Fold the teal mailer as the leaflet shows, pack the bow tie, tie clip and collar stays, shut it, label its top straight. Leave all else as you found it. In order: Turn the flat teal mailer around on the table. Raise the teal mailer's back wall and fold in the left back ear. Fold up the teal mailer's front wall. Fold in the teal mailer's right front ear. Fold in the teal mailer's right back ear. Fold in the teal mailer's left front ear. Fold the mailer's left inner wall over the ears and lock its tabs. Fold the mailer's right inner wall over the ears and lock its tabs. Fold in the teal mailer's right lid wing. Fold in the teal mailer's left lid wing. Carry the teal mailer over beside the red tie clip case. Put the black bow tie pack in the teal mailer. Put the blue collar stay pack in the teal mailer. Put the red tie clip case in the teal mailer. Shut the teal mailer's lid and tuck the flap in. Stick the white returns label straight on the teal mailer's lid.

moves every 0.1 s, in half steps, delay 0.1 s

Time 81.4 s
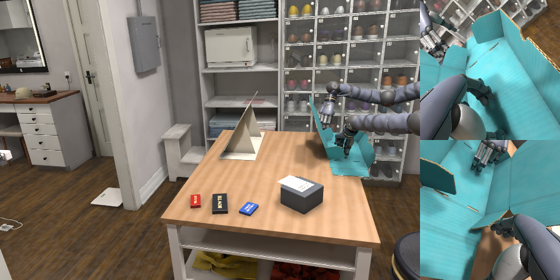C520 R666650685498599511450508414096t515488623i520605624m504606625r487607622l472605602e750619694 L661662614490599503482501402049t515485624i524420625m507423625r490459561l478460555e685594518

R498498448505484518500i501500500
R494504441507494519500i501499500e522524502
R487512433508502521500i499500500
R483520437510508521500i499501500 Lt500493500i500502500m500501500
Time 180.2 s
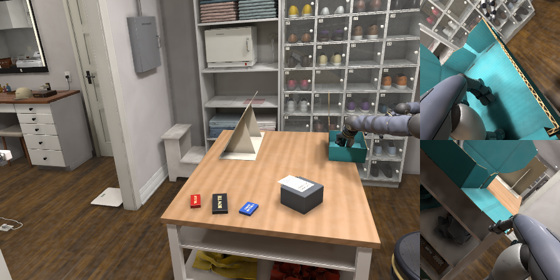C520 R725671677463593500407463500096t515488623i523601626m506606625r490540566l479539560e843632690 L661662614487599506470502405048t515484624i524422625m507421625r490460567l479461560e685596518

R471542506501510514500
R459520513500504506500
R461506515
R471502512 Lt506505501
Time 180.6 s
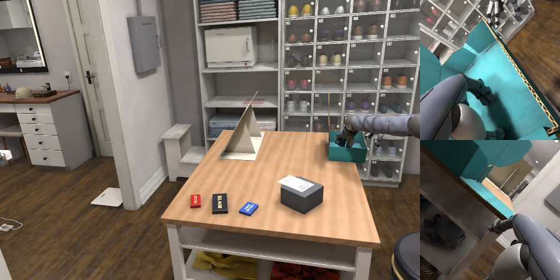C520 R720679678453588504412453507096t515488623i523601626m506606625r490540566l479539560e842643678 L661661613487599506470502405047t515484624i524422625m507421625r490460567l479461560e685596518

R483502507
Rm500502500 Li501492502
hold
Lt506505501
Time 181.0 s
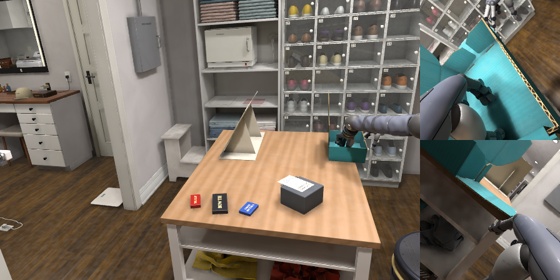C520 R717679679452588504412452507096t515488623i523601626m507605626r490540566l479539560e840644679 L661661614486599506470501405048t515484624i523422625m507421625r490460567l479461560e685596518

Rm500503499 Lt505505501i501490501
R492494503
R492482505
R491466509
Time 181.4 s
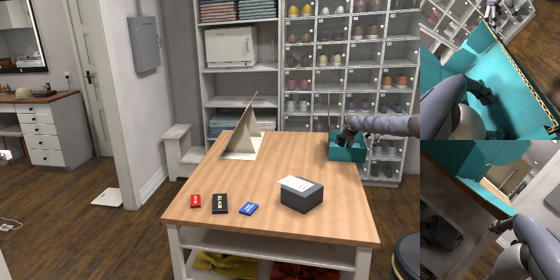C520 R717679679452588504413452507096t515488623i523601626m507606626r490540566l479539560e840644679 L661661614487599507470502405047t515484625i524423626m507421625r490460567l479461560e685597517

R489452513m498503499 Lt505506501i501490500
R487446511496498498500
R488446501494496498500m498502499 Li501490500
R489446491494496498500
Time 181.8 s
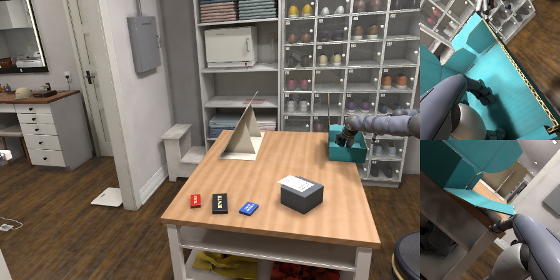C520 R716669681452588503412452507096t515488623i523601626m506607625r490540566l479539560e839641684 L661661614487599506470502404047t515484625i524422626m507421625r490460567l479461560e685596517

R485446485492496499500 Lt505507500
R483448481492496499500m501500500
R482452477492496499500
R476456474494496500500 Li500489500
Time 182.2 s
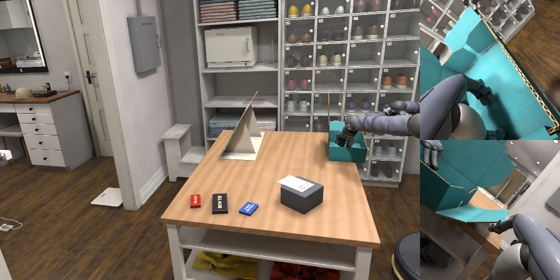C520 R714657678453588497412453507096t515488623i523601626m505608625r490540566l479539560e836637690 L661661614487599506470502405048t515484624i524422625m507421625r490460567l479461560e685596518

R472460470496496500500i501506498m501499500
R469466465i501507498 Lt505507501
R467470463498500500500i501508497
R463474461498502500500i501507498
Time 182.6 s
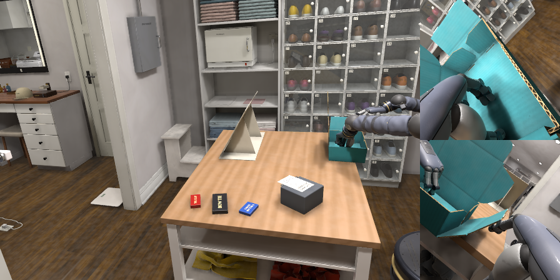C520 R710648671453588493412453506096t515488623i523602625m506607625r490540566l479539560e828640692 L661661614487599506470501405049t515484624i524421625m507421625r490460567l479461560e685596518

R461480459500504500500i501505498 Lt503504501i501495501
R457486459500506498500 Lt501496500i500502500m500502500r500500498l500500499
R455492458500508498500 Lt501490499i500506500m500504500r500500497l500500497
R455500460500510500500i501502499 Lt501489499i500507500m500505500
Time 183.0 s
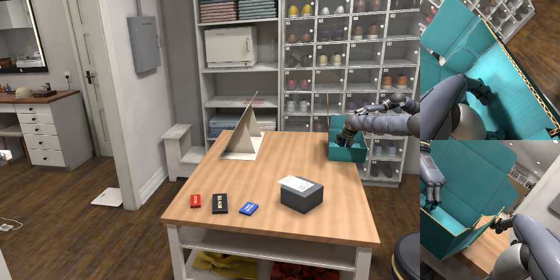C520 R703642662453588494412453509096t515488623i524607624m506607625r490540566l479539560e813648688 L661661614486599505470501404050t515485624i523418625m507422625r490460566l479461559e685596518

R457504463500510500500 Lr500500497
R458506467500510498500 Lt501491499m500501500r500500497l501500498
R458510471500510498500i501503499 Lt501494500i500507500m500499500l501499498
R460512473500512500500 Lt501495500i500506500m500498500r500500497l500500498
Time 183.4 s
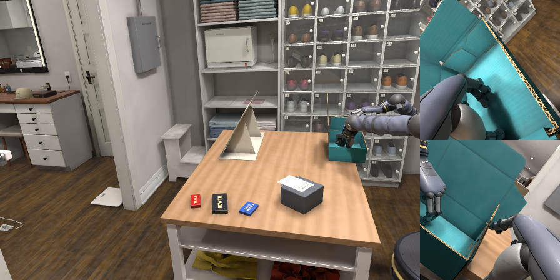C520 R695642654452588498413453516096t515488623i524605624m506607625r490540566l479539560e799656678 L661661614487599506471502404047t514484624i523417625m507426625r491460562l479461556e685596518

R462514473500510500500 Lt501497500m500497500r499499498l500499498
R466512477500508500500 Lt501497500i500505500l500500499
R471512484500506498500 Lt501498500r500499501l500500501
Lt501497500r500499502
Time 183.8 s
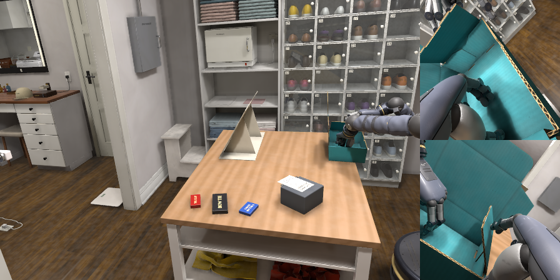C520 R688643648451587502415452523096t515488623i523606624m506607625r490540566l479539560e792660669 L661662614487599506471502404049t514485624i523418625m507424625r490460560l479460554e685596518

R488506497 Lt501495500m500501500
R492506499i503503499 Lt501494500i500505500r500499500
Lt501493500i501506500r500500499l500500499
R492506501 Lr500500498
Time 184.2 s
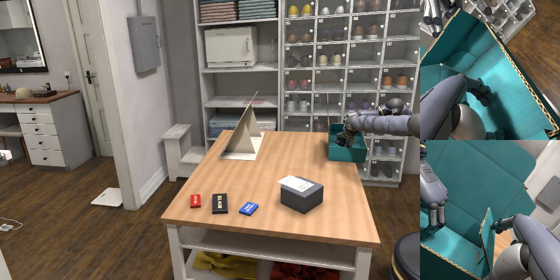C520 R687643647452588503415453524096t515488623i523606624m506607625r490540566l479539560e790661667 L661662614487599506471502404049t514485624i523419625m507424625r490459561l479460555e685596518

R486504503500504498500i503502499 Li501505500
R478504502500506498500 Lt501494500
R476508500498498494500
R478510500499486490500 Lt501495500
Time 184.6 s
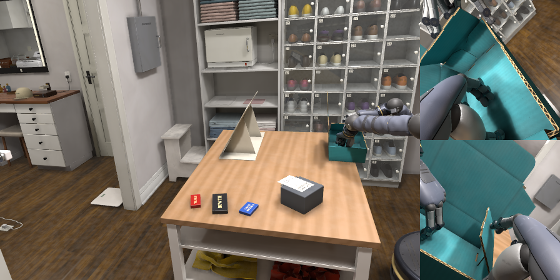C520 R685643647452587504416452527096t515488623i524607624m506607625r490540566l479539560e788661665 L661662614487599506471502404049t514485624i523418625m507424625r490459560l478460554e685596518

R480512500499476488500
R484514497497470486500i502501500 Lt501496500r500500501
R484516497497470484500t500504502 Lm500499500l501500501
R484520497498472480500t499505502
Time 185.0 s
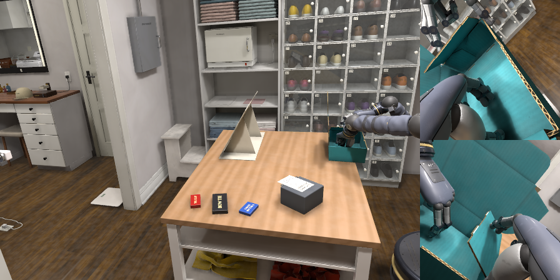C520 R683644646459591496410460514096t516484622i524608623m506607625r490540566l479539560e784658671 L661662614486599506471501404049t514485624i523418625m507424625r490459560l478460554e685596518

R486522499498476474500t498506502i501499500
R488522499500482470500t497506502 Lt501495500
R494516500504486468500t496506502i499499501m500499501 Lt501494500m500501500
R504508502506486468500t496506502 Lr500500499l500500499
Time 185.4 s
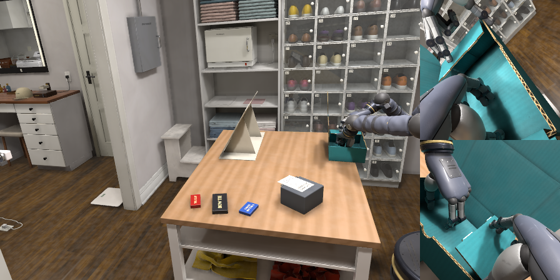C520 R682647645476597490403476499096t517486622i525607624m506608624r490540566l479539560e777652677 L661662614486599506471502404049t514485624i523418625m507423625r490459561l479460555e685596518

R508500507508482473500i499499501m501497502
R507498511510478479500t497503501
R501500512509472487500t500499500i499500500m500495501
R495502514507468492500t501497499m500495501
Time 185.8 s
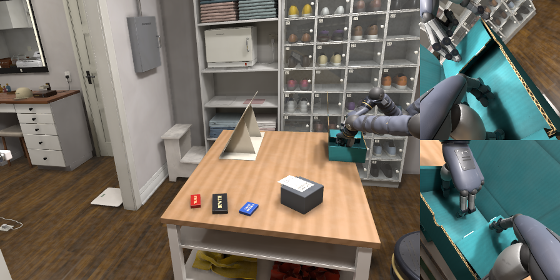C520 R685646645495600495401494486096t513491624i524606624m507609625r490540566l479539560e768647681 L661662614487599506471502404049t514485624i523418625m507424625r490459560l479460554e685596518

R491504515506466496500t502496499m500495501 Lt501495500
R491504515506466498500m500495501 Lt501496500
R491504515506466498500
R491506517506466496500 Lm500499500r500500501l500500501
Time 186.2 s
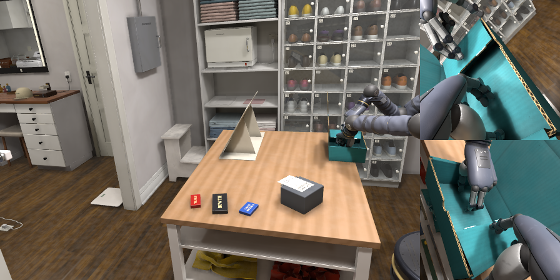C520 R685646648498600500408498462096t515488623i524606624m506606626r490540566l479539560e767642686 L661662614487599506471502404049t514485624i523418625m507424625r490459560l479460554e685596518

R489506515506466496500m500497500
R491504515506468496500
R491504513504474498500m500498500 Lt501495500
R491506509504480498500 Lt501494500m500501500r499500499l501500499
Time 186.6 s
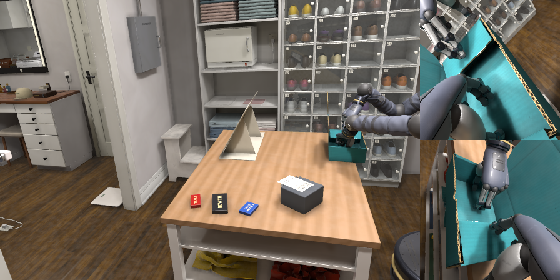C520 R684646651499600504420502440096t515488623i524606624m506605626r490540566l479539560e765638689 L661662614487599506471502404049t514485624i523418625m507423625r490459561l478460555e685596518

R494506506502488498500m501500500
Rm501500500 Lr500499499
Rm501500500 Lr500499499
R494504502500500498500
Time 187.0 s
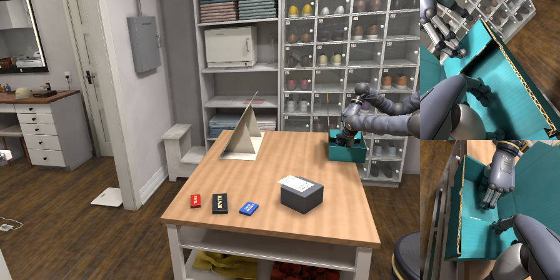C520 R684646653498600506427503432096t515488623i524606624m506605625r490540566l479539560e764637690 L661662614487599506471502404049t514485624i523418625m507424625r490459560l479460554e685596518

R494504504500498498500t500504501i500496501m500495500 Lt501495500
R493504508500492500500t500512501i500488501m500488500
R491506513500484504500t500511501i500487501m500488500
R487508515500480506500t500513500i500489499m500487500 Lr500500501
